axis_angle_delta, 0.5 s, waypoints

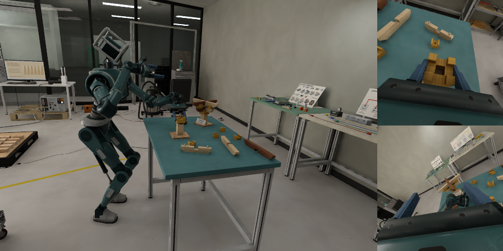R 416 -157 1227, 80 59 -12, 49 -75 -43, 110. L 572 -187 926, 27 -77 -58, -95 -33 -1, 58. Base. Camera 653 -1608 1325, -2 95 -30, 100 3 5

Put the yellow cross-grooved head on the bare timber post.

right position: 0.0 0.0 0.0
left position: 0.0 0.0 -1.2; rotation: -0.90 0.29 0.32 0.4; gripper: 4.8
base: 0.0 0.0 0.0
